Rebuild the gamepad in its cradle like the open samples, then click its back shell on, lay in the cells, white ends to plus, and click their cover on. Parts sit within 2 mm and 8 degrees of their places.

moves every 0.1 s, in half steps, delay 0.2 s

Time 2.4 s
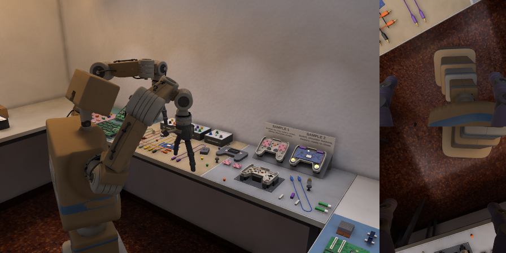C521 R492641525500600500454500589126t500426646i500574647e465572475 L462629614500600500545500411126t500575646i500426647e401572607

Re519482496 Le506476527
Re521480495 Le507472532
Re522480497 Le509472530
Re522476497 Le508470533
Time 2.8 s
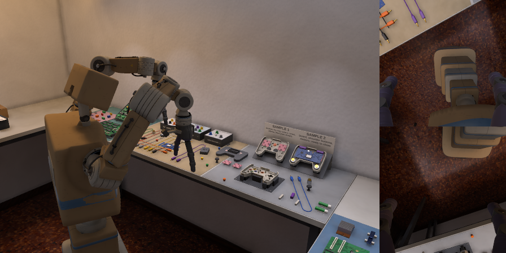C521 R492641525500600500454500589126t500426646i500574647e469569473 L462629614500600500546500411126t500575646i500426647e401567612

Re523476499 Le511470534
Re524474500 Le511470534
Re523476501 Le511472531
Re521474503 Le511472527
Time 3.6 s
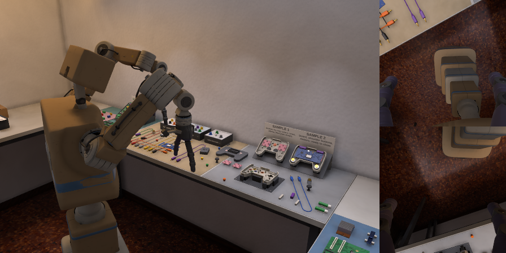C521 R492641525500600500454500589126t500426646i500574647e477559472 L462629614500600500546500411126t500575646i500426647e404554624

Re520476508 Le514474517
R497496499e520476508 Le514476517
Re518478509 Le516476516
Re517478510 Le515478514
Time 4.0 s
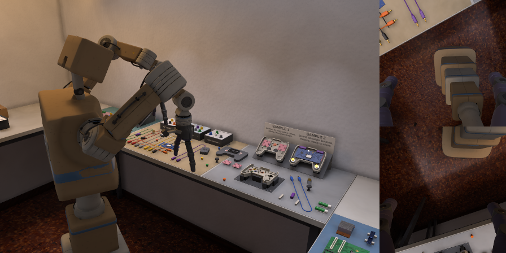C521 R492641525500600500454500589126t500426646i500574647e481553473 L462629614500600500546500411126t500575646i500426647e406548629

Re514482510 Le514482510
Re513486508 Le512486507
R497496499e510490508 L496496501e511488505
Re509490506 Le508490504
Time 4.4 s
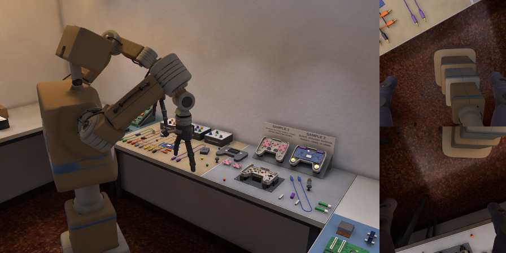C521 R492641525500600500454500589126t500426646i500574647e484549474 L462629614500600500546500411126t500575646i500426647e409544631

hold
Re506496505 L497496499e507496503
L497496499
hold
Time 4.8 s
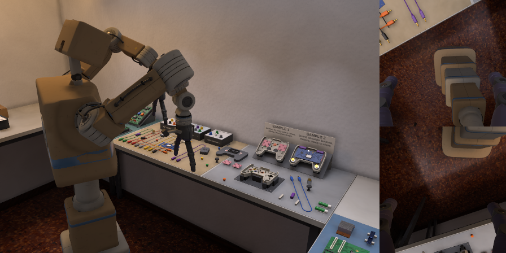C521 R492641525500600500454500589126t500426646i500574647e486547475 L462629614500600500546500411126t500575646i500426647e410541633

hold
hold
R498510526500488500500t500506500i500493500
R499530549500472500500t500512500i500488500
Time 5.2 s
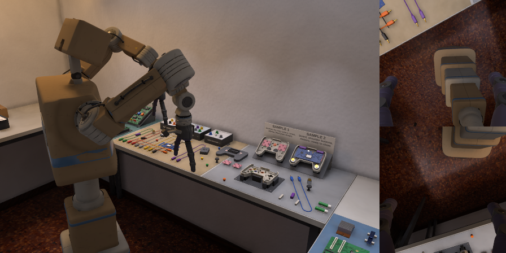C521 R492641525500600500454500589126t500426646i500574647e486546475 L462629614500600500546500411126t500575646i500426647e410541633

R502560564499450498500t500511500i500489500
R502580564501432497500t500509499i500490499e530560579
R502592559502422499500t500507500i500489500
R500594553502414499500t500506500i500489500e526580570
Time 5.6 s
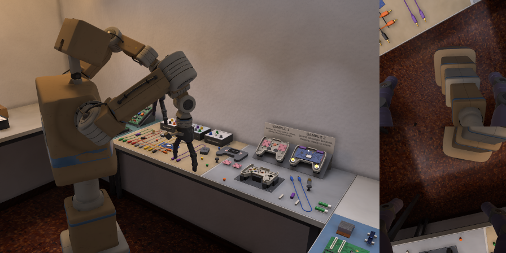C521 R493648533499600499438500579110t500436646i500563647e489550485 L462629614500600500546500411126t500575646i500426647e410541633

R500590550502412499500t500506500i500488500e516576569
R500588553502412499500t500507500i500489500e511580563
R502584559502414499500t500507500i500489500e500580568
R503578568501416497500t500508500i500488500e489578573
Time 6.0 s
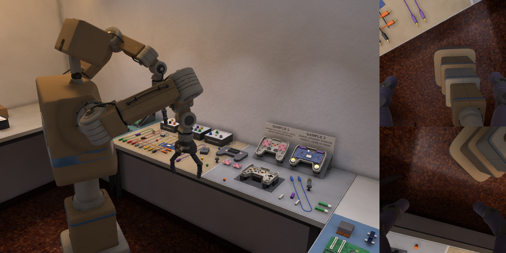C521 R494667544499600499405500532089t500444646i500550647e493565500 L462629614500600500546500411126t500575646i500426647e410541633

R504548577501428497500t500508500i500488500
R503520583503440498500t500508500i500488500
R501498572503458498500t500508500i500488500e467524559
R501494555502472499500t500509500i500488500e473522545
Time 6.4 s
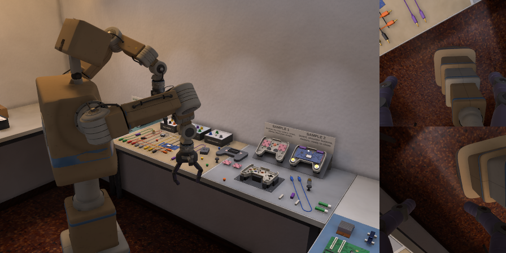C521 R495682558500600499403499475066t500454646i500537647e491579515 L462629614500600500546500411126t500575646i500426647e410541633

R500494529t500512500i500494500e484514526
R500496507502496499500t500512500i500495500
Rt500512500
Rt500505498i500490497
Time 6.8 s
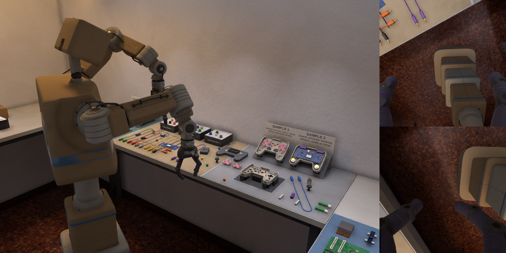C521 R495682570500600500411500455042t500465646i500524647e486582524 L462629614500600500546500411126t500575646i500426647e410541633

R499496498t500517494i500472488
Rt500506498i500492497
Rt500514496i500487494 B501501502
Rt500494503i500517506 B505504509
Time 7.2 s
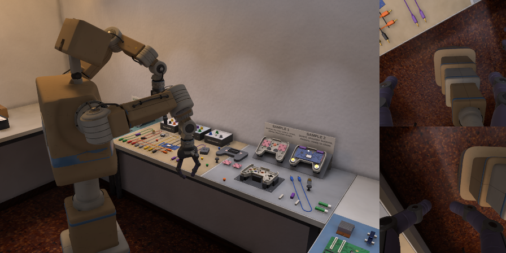C521 R495682570500600500411500455017t500478644i500512644e486582524 L462629614500600500546500411126t500575646i500426647e410541633

B511509519
Rt500491504 B517514529
Ri500507502 B522519538
B527524547
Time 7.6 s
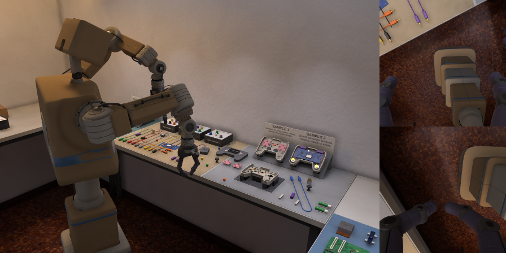C521 R496682574500600501412501453016t500481645i500515645e488582528 L461629617500600500548500412126t500575646i500426647e409541636

B532528555
B535532562
B537534567
B539536571
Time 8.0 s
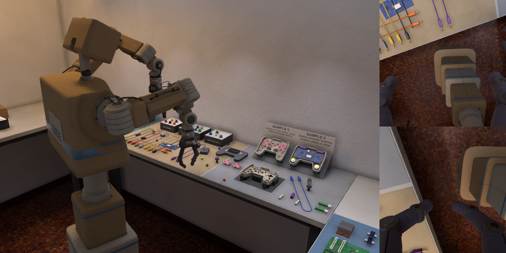C521 R495682601500600501419500442027t500478646i500521646e493582554 L456629640500600500559500419126t500575646i500426647e401541651

B542539575
B543540575
B542539574
B541537573
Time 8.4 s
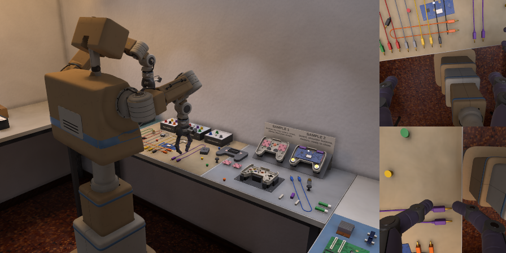C521 R488682641500600501432500427027t500478646i500521646e495582594 L441629671500600500574500432126t500575646i500426647e386541671

B538535569
B536533565
B533530559
B529526550
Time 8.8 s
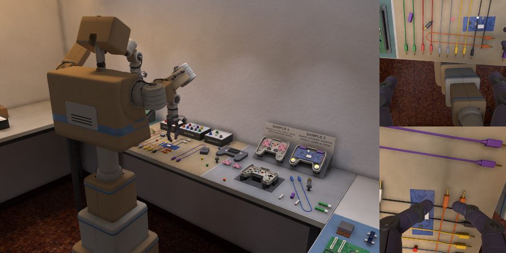C521 R472682681500600500448500414027t500478646i500521646e489582636 L420629700500600500586500449126t500575646i500426647e366541688

B524521541
B519517533
B513511524
B507506513
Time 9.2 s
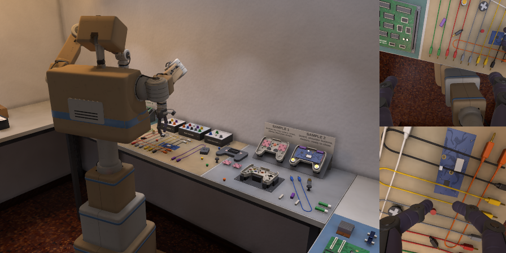C521 R455682707500600500462500408027t500478646i500521646e479582665 L401629719500600500593500462126t500575646i500426647e350541699

hold
hold
hold
hold
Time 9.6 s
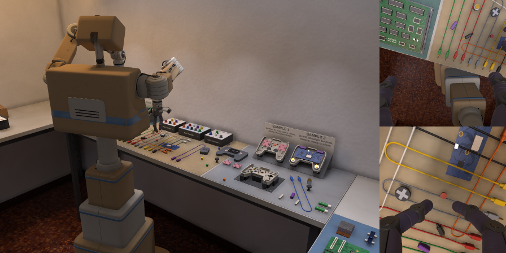C521 R449682714500600500466500406027t500478646i500521646e475582674 L395629723500600500594500466126t500575646i500426647e344541701

hold
R496526498500498500500 L476512497
R493552497e487554506 L453530495
R491554497500498500500e485556506 L439556496
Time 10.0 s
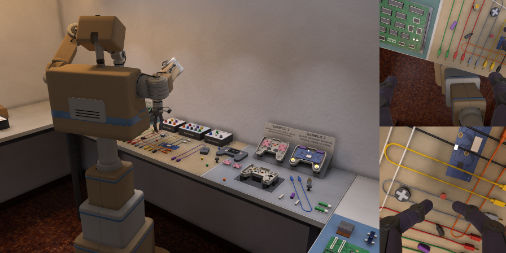C521 R450682714500600500466500406027t500478646i500521646e475582673 L395629723500600500594500466126t500575646i500426647e345541701

R491536497500498500500e486542505 L437574497
R496516498e491524501 L439584496e458550541
Re496512501 L438584494e456562545
L433582495e446572544
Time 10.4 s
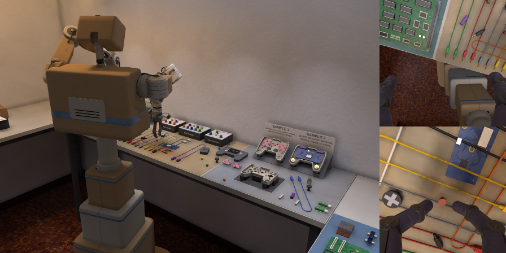C521 R448692714500600500467500405027t500478646i500521646e473591674 L384640723500600500594500466126t500575646i500426647e336545706

L428572493e439566534
L416548494e421556520
L409516494e411534500
L411482493e405520485
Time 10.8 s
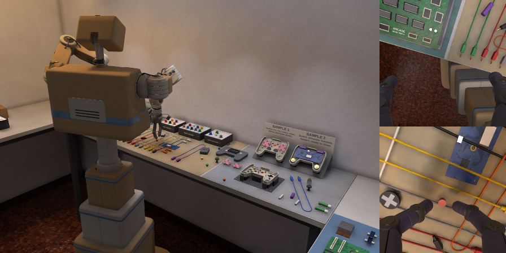C521 R448693714500600500468500405027t500478646i500521646e473592674 L371657722500600499594500466126t500575646i500426647e324558714

L421460494e414504474
L439460496
L456474496
L476488497
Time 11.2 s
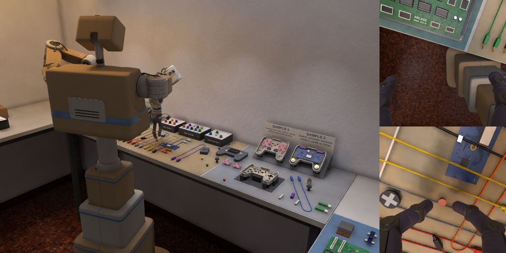C521 R448693714500600500468500405027t500478646i500521646e473592674 L353656722501600500594499466126t500575646i500426647e305562712

R501498497
hold
L502496496
hold
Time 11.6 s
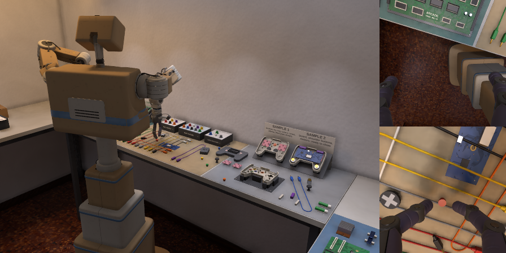C521 R448693714500600500468500405027t500478646i500521646e473592674 L346653722500600500594500466126t500575646i500426647e298562709

hold
R502496496 L502494496
R503494493 L502492496
hold
hold
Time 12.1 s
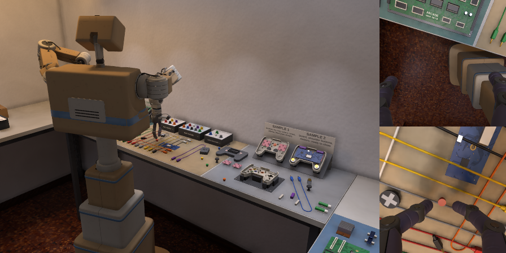C521 R448693714500600500468500405027t500478646i500521646e473592674 L346653721500600500594500466126t500575646i500426647e299562709

hold
R497508499t500506500i500495500
R495520503
R497526502t500506500i500495500e483534500
R499524498t500506500i500495500e487534502
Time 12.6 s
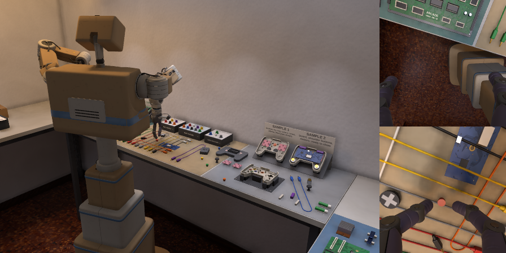C521 R448693714500600500468500405025t500479646i500521647e473592674 L346652721500600500594500466126t500575646i500426647e299562709

R502514496t500506500i500495500e493522500
Rt500506500i500495500e494510502
Rt500501499i500498499
hold
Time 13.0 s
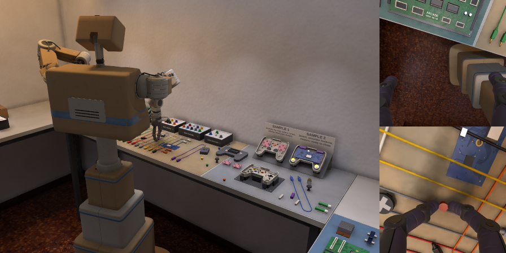C521 R447698714500600500468500405011t500487646i500515647e471598674 L346652721500600500594500466126t500575646i500426647e299562709

hold
hold
hold
R502490496i500499500
R504480495
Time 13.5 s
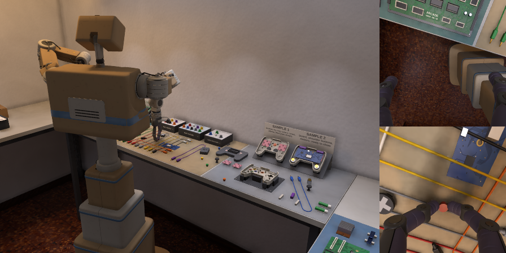C521 R447698714500600500468500405011t500487646i500514646e471598674 L346652721500600500594500466126t500575646i500426647e299561709

R514458485
R529442471
R556440450
R581450430
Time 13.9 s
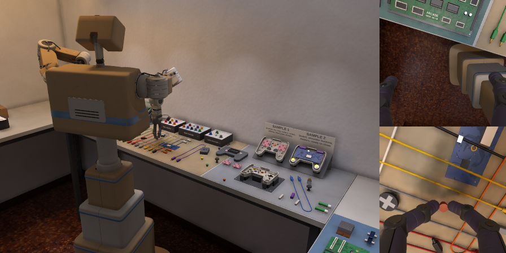C521 R449692713500600501468500405011t500487646i500515647e474595674 L346652722500600500594500466126t500575646i500426647e299561709

R596468420
R603486413497500499500
R600496412i500498499e596482439
R603498410
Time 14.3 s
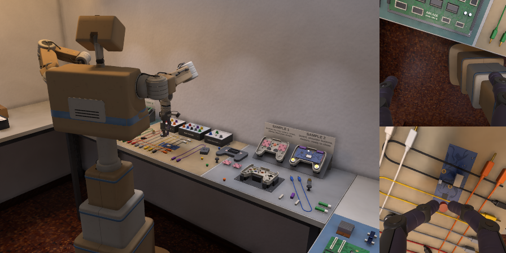C521 R465684699500600501468501405011t500487646i500515647e495586667 L347652721500600500594500466126t500575646i500426647e299561709

R601498414
R600500415
R600498412e579510400
R600498412e573518387
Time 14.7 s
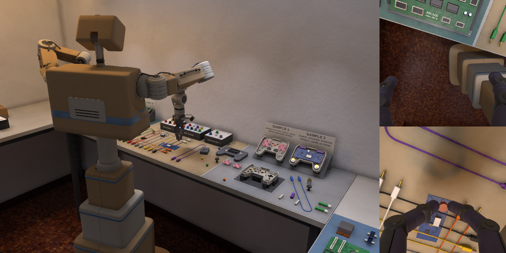C521 R486684682500600500468500405010t500487646i500514646e514583652 L347652721500600500594500466126t500575646i500426647e299561709

R600498415e561520383
R601498414e547518381
R600496415 L499496498
R602500411
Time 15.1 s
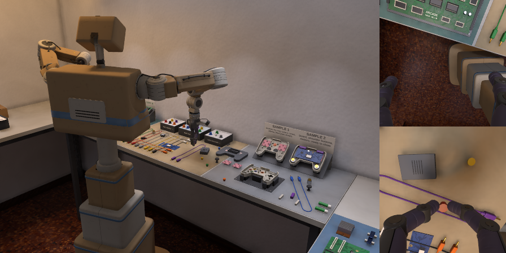C521 R506684665500600500468500405010t500487646i500514646e530586629 L347652721500600500594500466126t500575646i500426647e298562708

R600496415
R600496415
R597498415
R597498415
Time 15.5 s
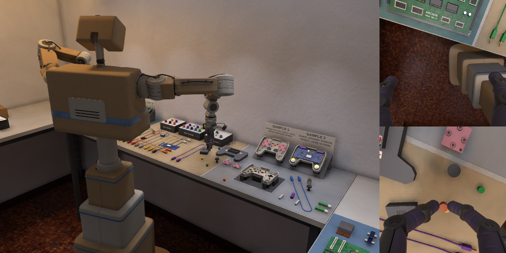C521 R527684647499600500468500405010t500487646i500514646e535588603 L347652721500600500594500466126t500575646i500426647e299562709

R600496415
R598496416
R600496415
R596498418
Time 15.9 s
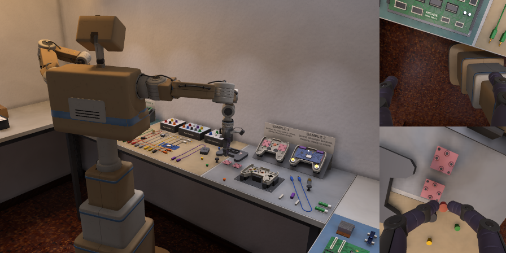C521 R548684630499600500467500405010t500487646i500514646e533592585 L347652721500600500594500466126t500575646i500426647e299562709

R587500426
R575500437
R558504451
R541506467
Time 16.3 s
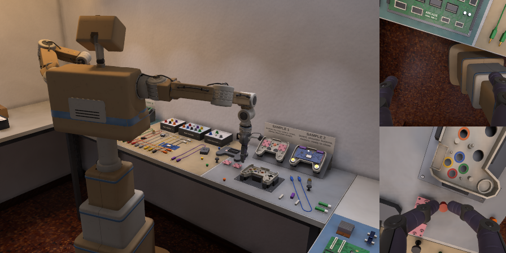C521 R566685613499600500467500405010t500487646i500514646e531593579 L347652721500600500594500466126t500575646i500426647e299562709

R522502483
hold
hold
R497496499
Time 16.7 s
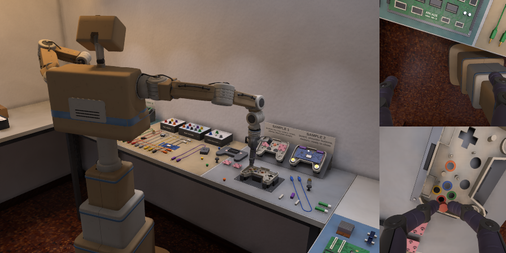C521 R574686607500600500468500405010t500487646i500514646e532593582 L347652721500600500594500466126t500575646i500426647e299562709

R497498499
R497506502
R495516506
R493518505
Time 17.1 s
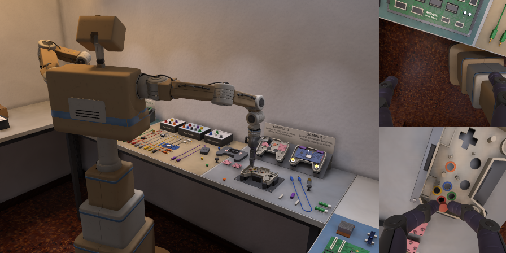C521 R574686607500600500468500405010t500487646i500514646e532593582 L347652721500600500594500466126t500575646i500426647e299562709

R496516501
R497512499
R499508498
R497502499
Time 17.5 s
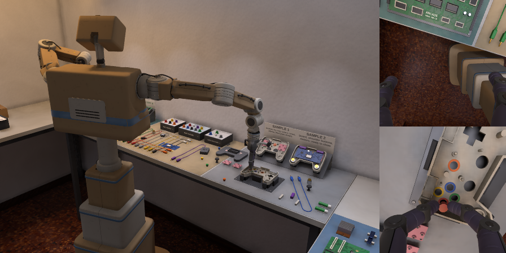C521 R574690608500600499468500405010t500487646i500514646e533593584 L347652721500600500594500466126t500575646i500426647e299562709

hold
hold
hold
hold
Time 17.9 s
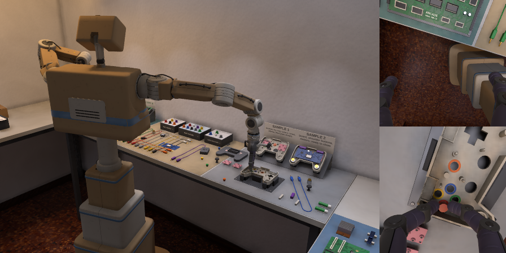C521 R574692608500600500468500405010t500487646i500514646e533594585 L347652721500600500594500466126t500575646i500426647e299562709

hold
R496496501
R494496502
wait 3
Ri500499500
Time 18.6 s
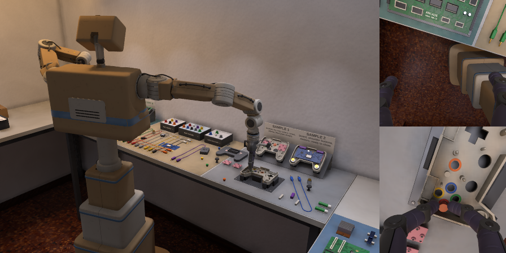C521 R573692609500600500468500405010t500487646i500514646e533594584 L347652721500600500594500466126t500575646i500426647e299562709

Rt500501500i500499500
Rt500498500i500502500
hold
hold
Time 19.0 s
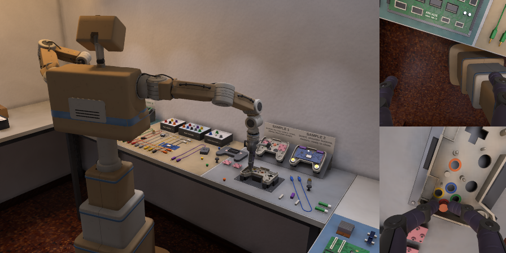C521 R573692609500600500468500405011t500487646i500515646e533594584 L347652721500600500594500466126t500575646i500426647e299562709

hold
Rt500499500
Ri500502500
Rt500498500
hold
Rt500498501
R497486499t500491501i500507501
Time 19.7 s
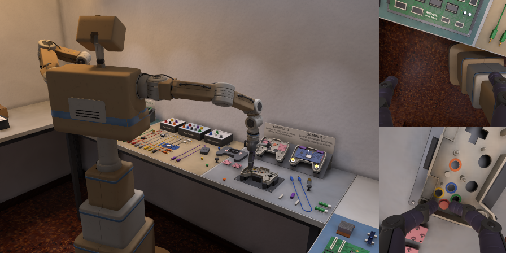C521 R573692609500600500468500405014t500485645i500516646e533594584 L347652721500600500594500466126t500575646i500426647e299562709

R497464499t500490501i500509501
R483454504t500490500i500505500
R452460518500504500500t500496500i500501500
R421476530500510500500t500501500i500498500
